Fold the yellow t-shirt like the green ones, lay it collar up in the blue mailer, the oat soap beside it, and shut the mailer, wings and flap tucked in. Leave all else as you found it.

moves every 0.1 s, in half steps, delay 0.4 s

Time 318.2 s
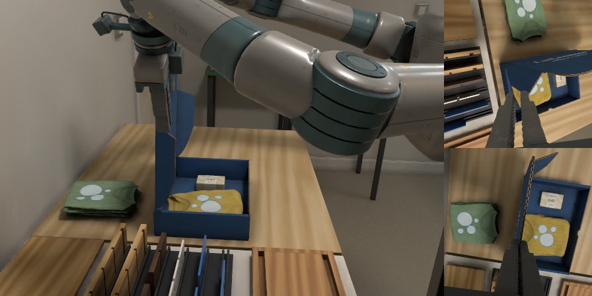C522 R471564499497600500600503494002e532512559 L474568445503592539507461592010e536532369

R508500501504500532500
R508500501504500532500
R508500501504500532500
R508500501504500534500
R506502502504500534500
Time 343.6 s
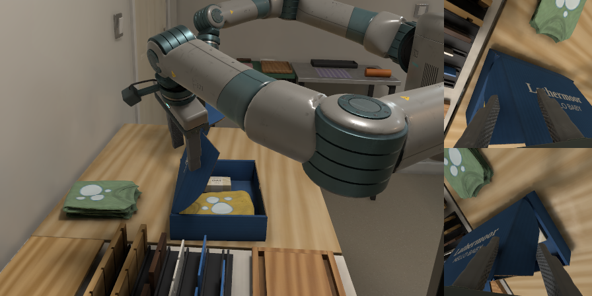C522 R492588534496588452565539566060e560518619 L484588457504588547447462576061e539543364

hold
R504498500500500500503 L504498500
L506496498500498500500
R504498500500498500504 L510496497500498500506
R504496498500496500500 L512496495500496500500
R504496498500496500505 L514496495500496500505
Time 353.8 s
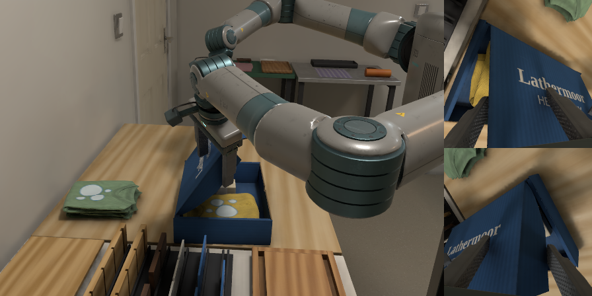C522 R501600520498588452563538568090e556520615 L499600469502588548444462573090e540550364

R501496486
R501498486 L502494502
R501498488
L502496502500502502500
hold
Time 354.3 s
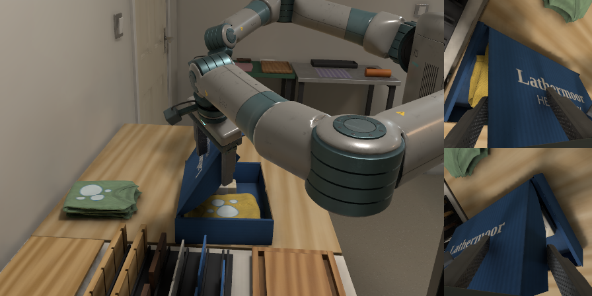C522 R501599517498588452563538568089e554519614 L499600469502588548444462573090e540549364

R504500498
hold
hold
hold
R506500500 L504500502
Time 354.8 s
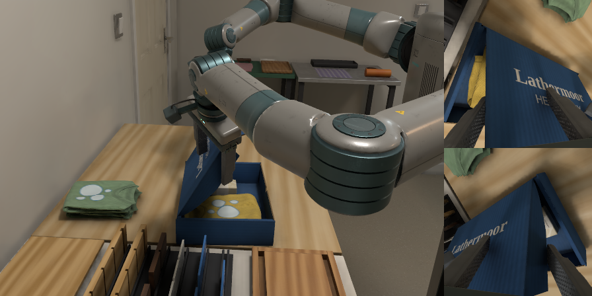C522 R500598516498588452563538568089e553519613 L499599469502588547444462574090e540549364

R508502499e498498496 L506504502
R510506499 L508508501e500500500
R510508499 L510510501
R510510499 L510512501
R510512499 L510514499
R508514501 L510514499
R508514501 L510516497
R506516502 L508516497
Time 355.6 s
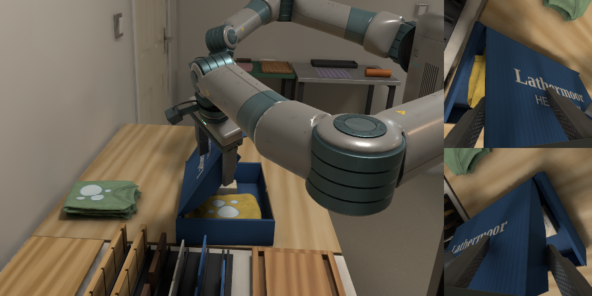C522 R501599515498588452563539568090e554518613 L500600470502588548445461574090e540549364

R506516502 L508516497
R506516502 L508516497
R506516502 L508516497
R506516502 L508516497
R506516502 L508516497
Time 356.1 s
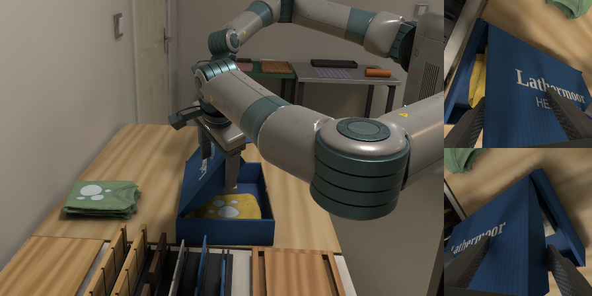C522 R503602515498587451563539567090e554520613 L501603470502588548445461573090e541550363

R506516502 L506518498
R506514502 L506518498
R506514502 L506518496
R506514504 L506516496
R504514504 L506516496
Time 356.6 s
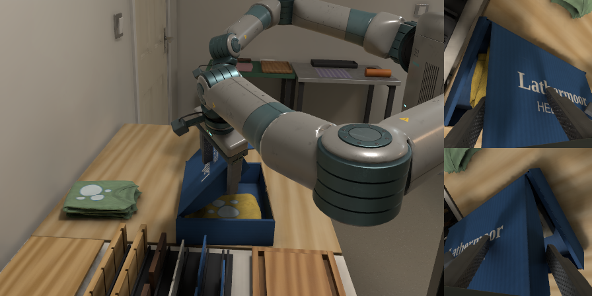C522 R504605516498587451563539567090e554521614 L502605469502588548444461573090e542552362

R504516502 L504516498
R504516502 L504516498
R504516502 L504518498
R504516502 L504518498
R504514502 L504516498
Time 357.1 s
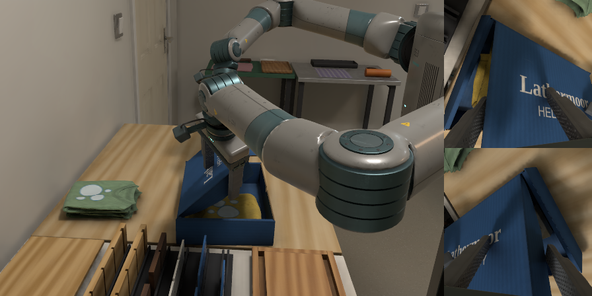C522 R504608516498587451563539567090e554523614 L503608469502587548445461573090e542553361

R502514502 L504514498
R502510502 L502512498
R502508502 L502510498
hold
R502502500
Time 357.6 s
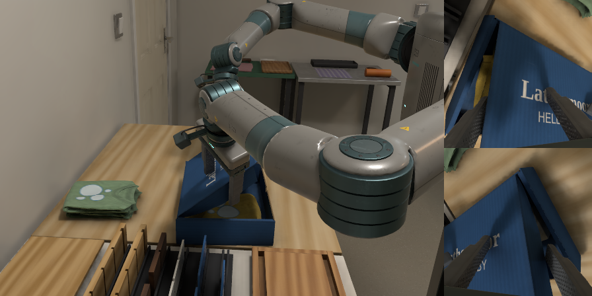C522 R505611517498587451563539567090e554525615 L503611468502588548445461573090e543555361

hold
hold
R500500502
R500498504
R499496508
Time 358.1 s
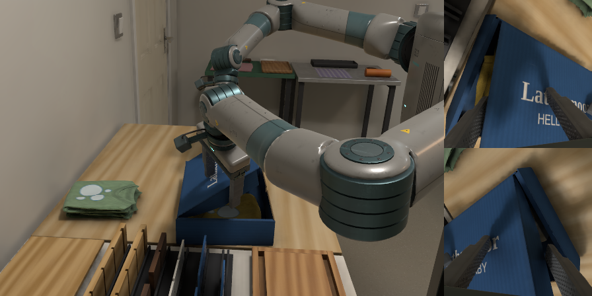C522 R505612517498587451563539568090e554525615 L503613468502588548445461574090e543556361

R497492514
R496490526
R494488536e517498519
R497482542500502502500e522494523
R497472542500506502497e526486524
R500454536502514504500
R502434526504520506497
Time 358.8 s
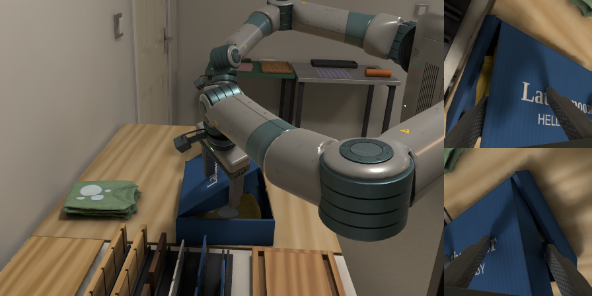C522 R504612519498588452563538568089e555526616 L503613468502588548445461574090e543556361

R503418518505526508500
R503412514505528510497
R507416512505528510500e533434508
R511422507507528510497
R524436496507530510500
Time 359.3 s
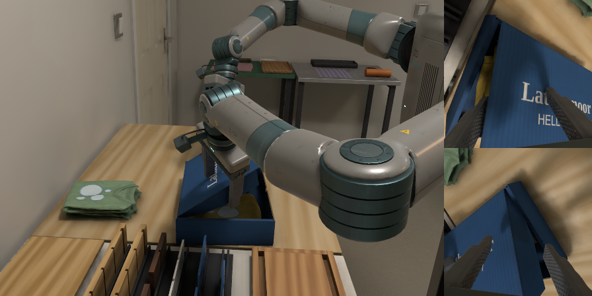C522 R504605527494588453566539564083e561521621 L503613468502587548445461573090e543556361

R537448485507532510497
R547458479505532510500
R550462475505532510497
R550464475505534510500
R552466470507534510497e495436458
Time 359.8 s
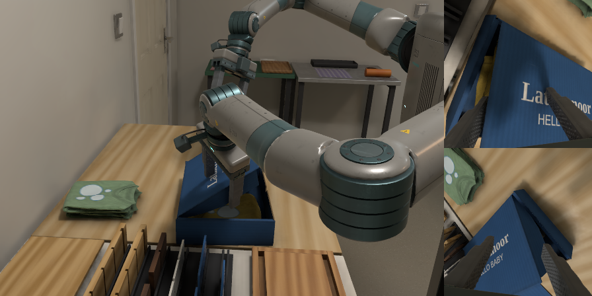C522 R505589529479589459575542552077e568507623 L503613468502588548445461573090e543556361

R550470463507534510500e484436443
R545478451507532510497e467438424
R539488429505532510500e443446396
R534500411505532510497e425452365
R531506398505532510500e415458339
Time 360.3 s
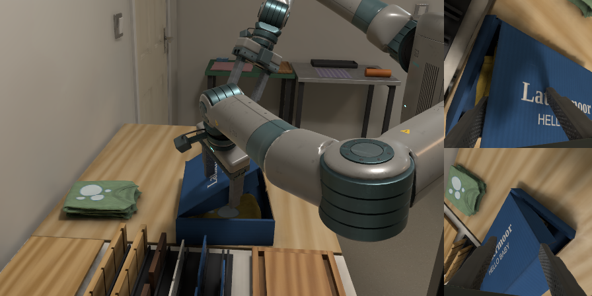C522 R514582524464588470582545535068e570495619 L503613468502588548445461574090e543556361

R531510392505532510497e418464321
R531510392505532510500e429470310
R531510394505530510497e443478305
R527512400505528510500e457486314
R524514412503526510497e469496336
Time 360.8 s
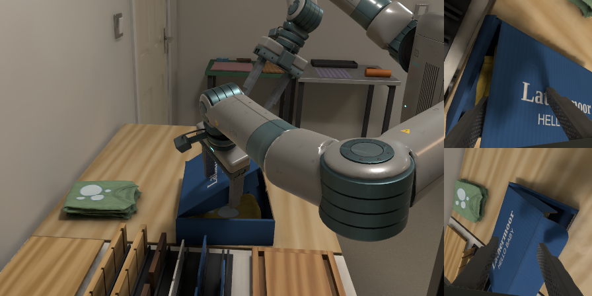C522 R522580510453586483585550518062e559483597 L503613468502588548445461574090e543556361

R516522441
R508526469500510504497
R501530492
R498528502500500500497
R498520502
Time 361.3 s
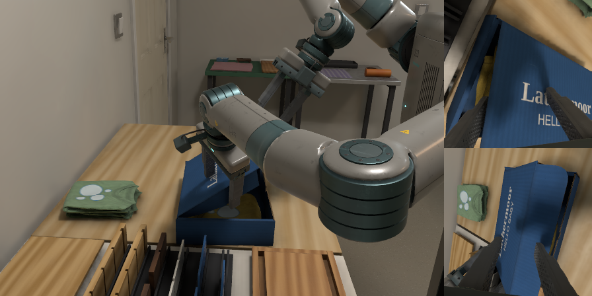C522 R527582489445583498583555502053e548478558 L503613468502588548445461574090e543556361

R498514502
hold
hold
hold
R502498502500500500497
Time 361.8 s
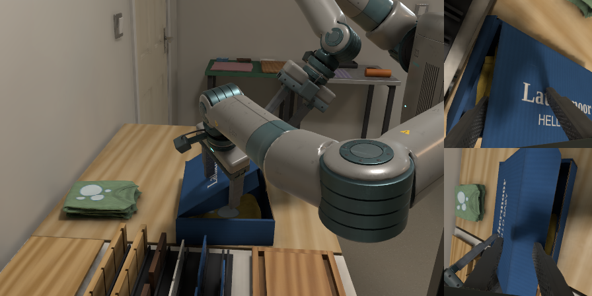C522 R528588485444583500583556499047e545482550 L503613468502588548445461574090e543556361

R502498502500500500497
R502500502
R502502502
R502506502
R502510502
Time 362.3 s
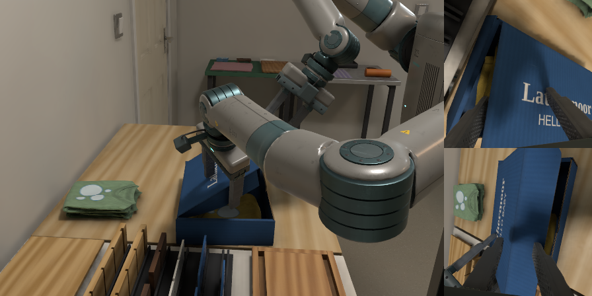C522 R527589485444583500583556500044e544483550 L503613468502588548445461574090e543556361

R502514502
R502514502
R502514502
R502514502
R500514502e494510494
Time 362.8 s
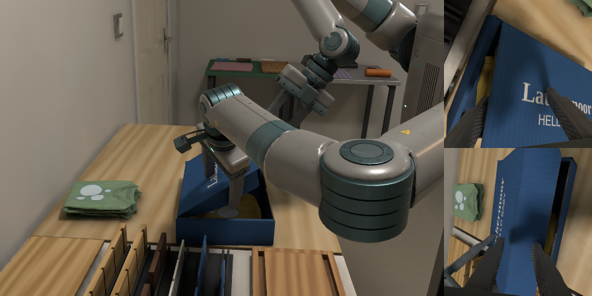C522 R527590485444583500583556500044e544483549 L503613468502588548445461574090e543556361

R500512502
R502508502
hold
R502502502
hold
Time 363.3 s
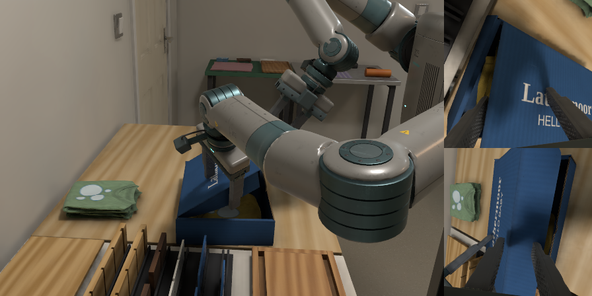C522 R527593485444583500583556499044e542486548 L503613468502588548445461574090e543556361

hold
L502496502
L500494498
L498492494
L497490488
L495486478
L492482466
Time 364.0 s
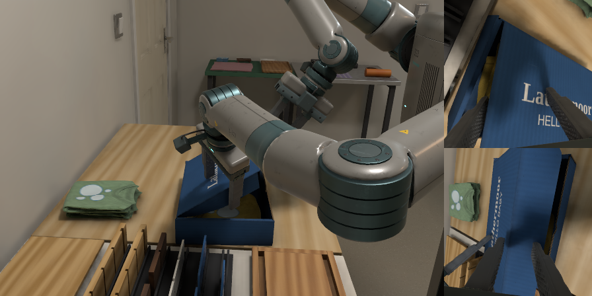C522 R527594485444583500583556500044e542486548 L503613468502588548445462574090e543556361

L487478457
L487476453
L479472459498504500500
L472468468494508502497
L455460481488516505500
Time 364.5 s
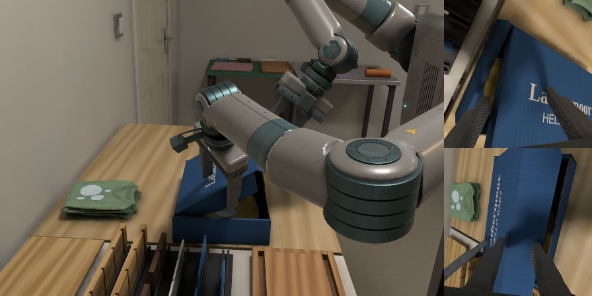C522 R527594485444583500583556500044e542486547 L502611463502588548445461574090e544555359

L443454494484522505500e455462551
L434450502480526507500e444456568
L432450509478526507500e441452578
L435462518479526509500e442458584
L438478532479528509500
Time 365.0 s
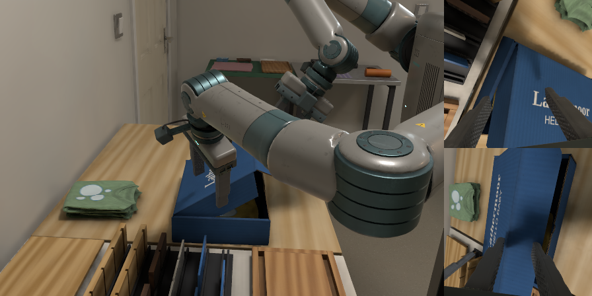C522 R527594485444583500583556500044e542486548 L496605456504589544449463578087e545551358

L445502548479528509500
L448518562477528510500
L451528571477528512500
L453534573477528512500
L453534575479530511500
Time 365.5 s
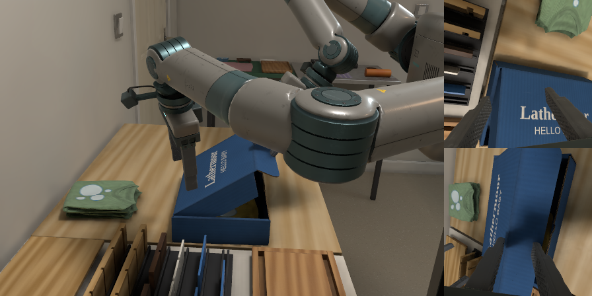C522 R527594485444583500583556500044e542486548 L482598459506595530467473591087e534543372

L455534573479530509500
L455532575479528509500
L455534573479526509500
L466544560485520509500e487510607
L477554544488514507500e495518578
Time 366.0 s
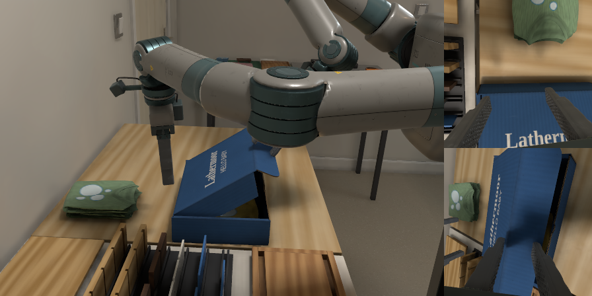C522 R527594485444583500583556499044e542486548 L471604473505599514488486598087e524541396

L486562527494508504500
L489566521496506504500
L493568518
L493566518498504502500
L495562518
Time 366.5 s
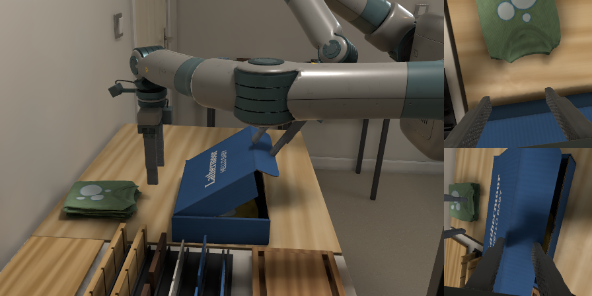C522 R527594485444583500583556499044e542486547 L464613485501600502504498600087e520542419

L495554516498502502500
L497542512
L499528508
L500514504
hold
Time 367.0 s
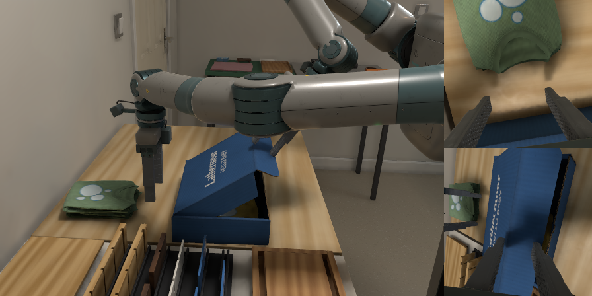C522 R527594485444583500583556500044e542486547 L462627489501600500507500600087e520550427

hold
hold
hold
R500500500
R496500500
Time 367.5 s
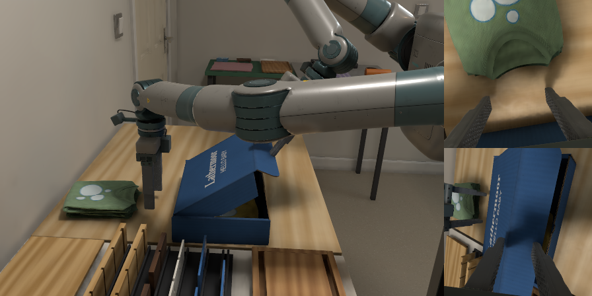C522 R527594485444583500583556500044e542486547 L461632490500600500507500600087e520553430

R492500499500502500500
R488500499
R486502499
R486502499
R486502499500502502500
R486500499
R486500499
R488500499
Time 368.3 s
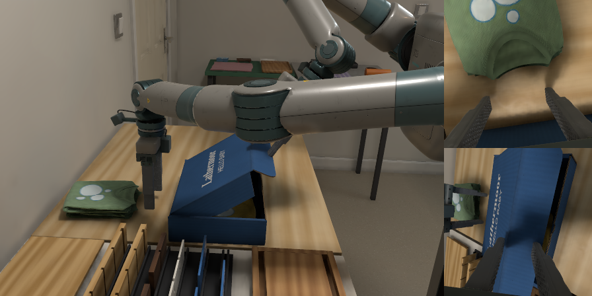C522 R526594485444583501583556499044e542487548 L461632490500600500507500600087e520554430

R488500499500502500500
R486502499
R486502499
R486502499
R488500499
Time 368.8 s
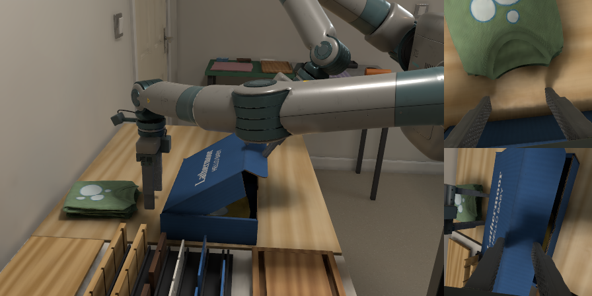C522 R522594484444583501583556498044e541488548 L461632490500600500507500600087e520554430

R486500499500502502500e498502500
R486500499
R486500497
R488502497500502500500
R486502499
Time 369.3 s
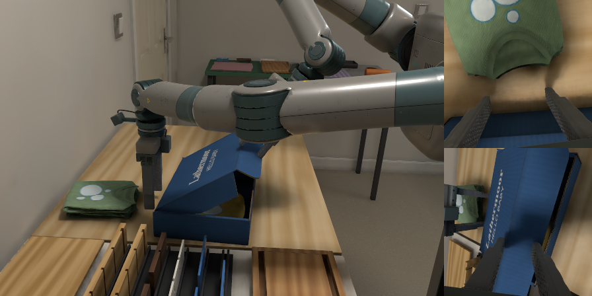C522 R519595484444583502583556497044e541488549 L461632490500600500507500600087e520554430

R486502499
R486500499
R488502499
R490506499
R492510499
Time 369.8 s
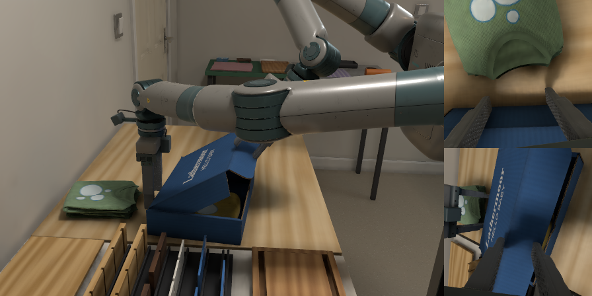C522 R517595484444583503583556496044e541489548 L461632490500600500507500600087e520553430

R494512498498502502500
R494512498
R496514498
R496514498
R498516500
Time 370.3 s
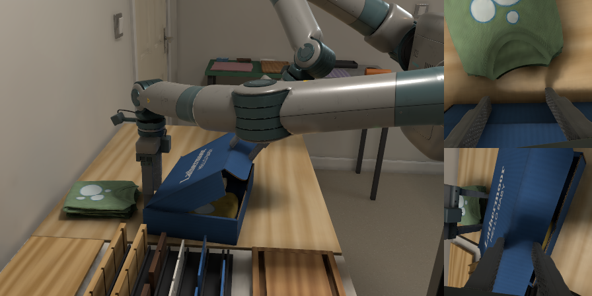C522 R514596484445583503583556496044e540490549 L461632490499600500507500600087e520553430

R496516500
R496516500
R494516500
R494516500e494512494
R492516501
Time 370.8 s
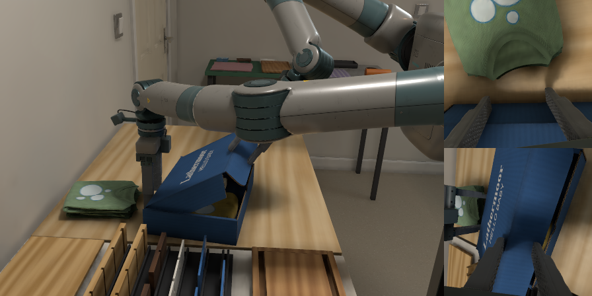C522 R514599483444583503583556495044e539492548 L461632490499600500507500600087e520553430

R492514501
R490514501
R490514501
R490516501
R490516501
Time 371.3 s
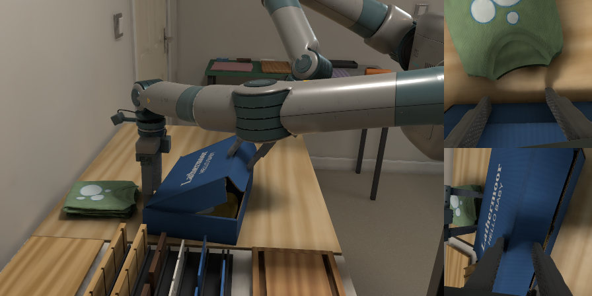C522 R513602483444583503583556495045e538494547 L461632490499600500508500600087e520553430

R488514501
R486514501
R486514501
R488512501
R490508501
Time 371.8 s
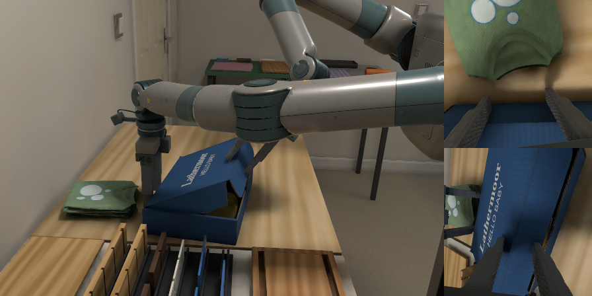C522 R512605483445583503583555495045e537497547 L460632490499600500508500600087e520553430

hold
hold
hold
hold
hold
